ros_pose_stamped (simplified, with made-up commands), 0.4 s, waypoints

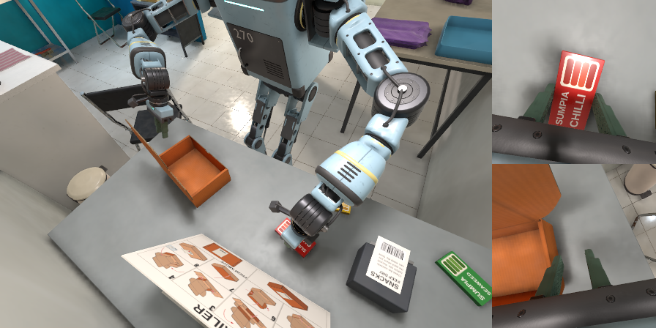R 530 -119 120, 34 -3 -94, -4 -100 1, 34. L 487 489 18, -2 -12 -99, -100 7 1, 57. Base. Camera 699 587 700, -37 -47 -80, -69 72 -11
right_pose: {position: {x: 0.5302, y: -0.1186, z: 0.1201}, orientation: {x: 0.984, y: -0.021, z: 0.175, w: 0.009}}
right_gripper: {position: 0.0340}
left_pose: {position: {x: 0.4869, y: 0.4894, z: 0.0183}, orientation: {x: 0.681, y: -0.729, z: 0.039, w: 0.049}}
left_gripper: {position: 0.0573}
base: {forward: 0.0000, left: 0.0000, turn_left: 0.000}

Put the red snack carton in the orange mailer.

left_pose: {position: {x: 0.4880, y: 0.4802, z: 0.0634}, orientation: {x: 0.694, y: -0.717, z: 0.040, w: 0.048}}
left_gripper: {position: 0.0555}
base: {forward: 0.0000, left: 0.0001, turn_left: 0.000}
